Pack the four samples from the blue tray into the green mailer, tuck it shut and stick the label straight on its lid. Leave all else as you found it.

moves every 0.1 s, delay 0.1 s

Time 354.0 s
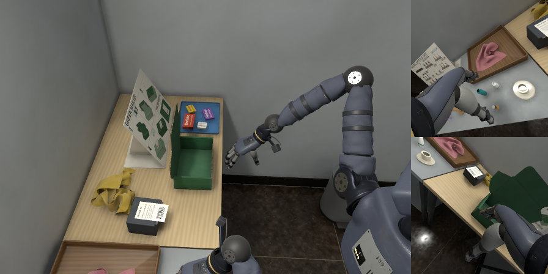C544 R535749470500600500401500487096t515488623i521606624m504606625r487607622l472604602e619650473 L488740350500600500599500513096t515512623i521394624m504394625r487393622l472396602e552731294

hold
R500498500 L500498500
R500493500e500493500 L500493500e500493500
R500486500e500486500 L500487500e500487500
R500480500e500481500 L501480499e500481500
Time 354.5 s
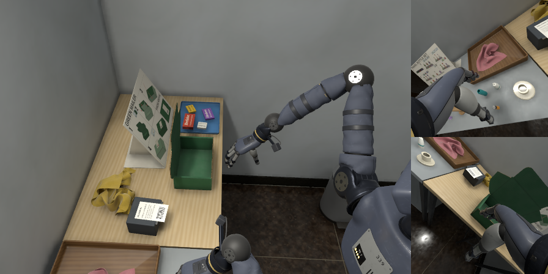C544 R535747470500600500401500487096t515488623i521606624m504606625r487607622l472604602e620649473 L488738350500600500599500513096t515512623i521394624m504394625r487393622l472396602e552730294

R501476500e502478499 L501476499e499478500
R500474500e502477498 L500474500e499476500
R500477499e501478499 L500477500e499478501
R500479499e500480500 L500479500e500479500
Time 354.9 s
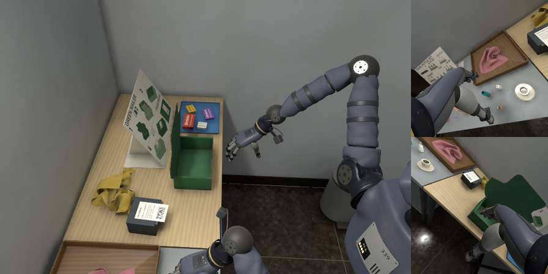C544 R535737470500600500401500487096t515488623i521606624m504606625r487607622l472604602e620640472 L488728350500600500599500513096t515512623i521394624m504394625r487393622l472396602e552721294

R500480500e500480500 L500479500e500479500
R500481500e500480501 L500480500e500480500
R501480500e500480501 L500480500e500480500
R501479500e500479500 L500480500e500480500
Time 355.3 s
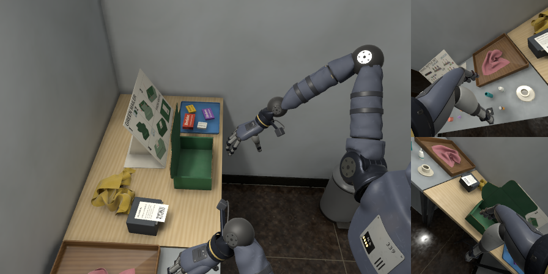C544 R535728470500600500401500487096t515488623i521606624m504606625r487607622l472604602e620631472 L488720350500600500599500513096t515512623i521394624m504394625r487393622l472396602e552712294

R500479500e500479500 L500480500e500480500
R500479500e500479500 L500479500e500479500
R500479499e500479500 L500479500e500479500
R500479500e500479500 L501479500e500479500
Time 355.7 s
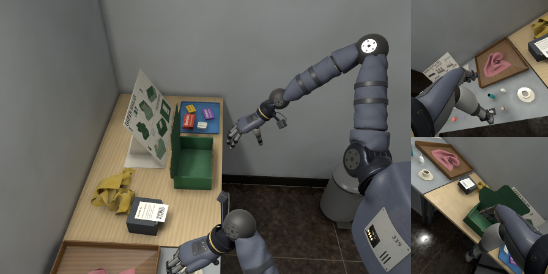C544 R535719470500600500401500487096t515488623i521606624m504606625r487607622l472604602e620622472 L488711350500600500599500513096t515512623i521394624m504394625r487393622l472396602e552703294

R500479500e500479500 L501479499e500480500
R500482500e498480501 L500481499e501481499
R500487499e496483503 L500487500e501484499
Re497491502 L500494500
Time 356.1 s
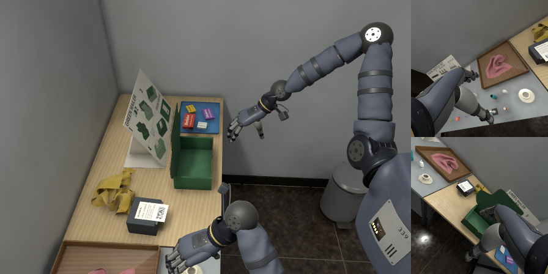C544 R535711470500600500401500487096t515488623i521606624m504606625r487607622l472604602e620613472 L488702350500600500599500513096t515512623i521394624m504394625r487393622l472396602e552695294

R500499500
hold
hold
hold
hold
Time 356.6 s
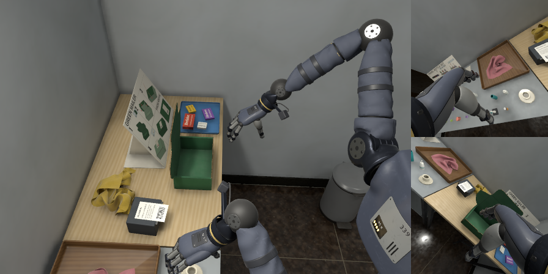C544 R535711470500600500401500487096t515488623i521606624m504606625r487607622l472604602e619611473 L488702350500600500599500513096t515512623i521394624m504394625r487393622l472396602e552693294

R499499499
R497501496500499501500
R493503491499497503500
R488505485498494505500
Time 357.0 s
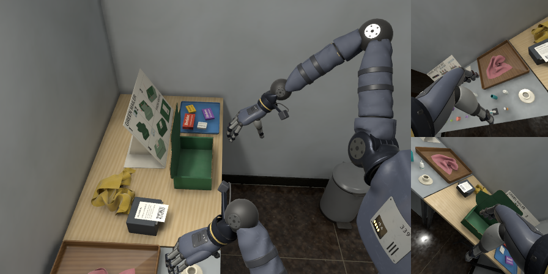C544 R535711470500600500401500487096t515488623i521606624m504606625r487607622l472604602e619611473 L488702350500600500599500513096t515512623i521394624m504394625r487393622l472396602e552693294

R484507480497493507500
R481508475497492508500
R478508470496492510500
R476508466496492512500
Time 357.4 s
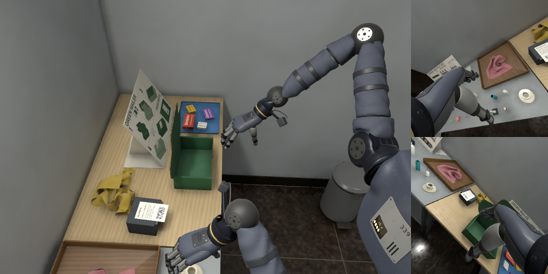C544 R528714462491599496403490477096t515488623i521606624m504606625r487607622l472604602e616617478 L488702350500600500599500513096t515512623i521394624m504394625r487393622l472396602e552693294

R475507463495492513500
R475505461495493514500e484536520
R475503461495496515500e485542520
R476502463496498515500e485547519
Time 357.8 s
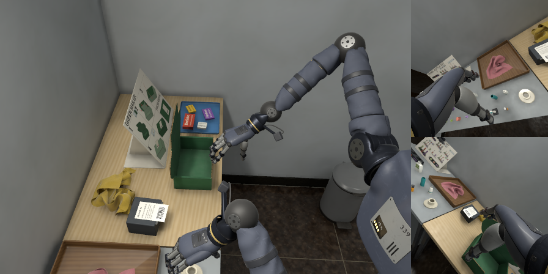C544 R516716446473596487410471468096t515488623i521606624m504606625r487607622l472604602e609630486 L488702349500600500599500513096t515512623i521394624m504394625r487393622l472396602e552693294

R478500465496500515500e487552517
R480498468496502514500e489555514
R482498473497505513500e491558511
R485499478498507510500e491559506
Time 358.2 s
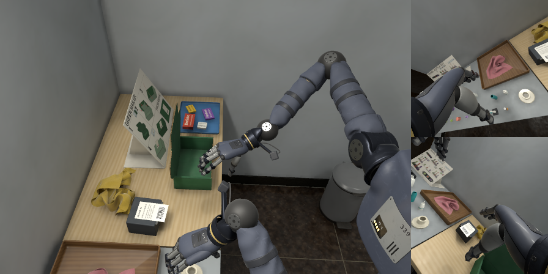C544 R506716431454587482418451469096t515488623i521606624m504606625r487607622l472604602e603650493 L488702350500600500599500513096t515512623i521394624m504394625r487393622l472396602e552693294

R489501484498509507500e494560502
R493504490499510504500e499562498
R496506493500511501500e500561494
R501511498501511498500e504561489
